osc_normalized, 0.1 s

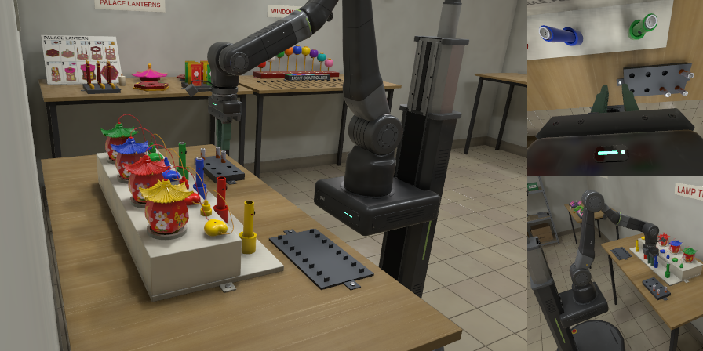R 503 -95 122, 0 0 -100, -2 -100 0, 24. Base. Camera 977 972 460, -46 -82 -34, -88 48 5

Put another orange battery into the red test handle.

[-0.068, -0.155, -0.021, 0.000, 0.000, 0.000, 0.56, 0.000, 0.000, 0.000]
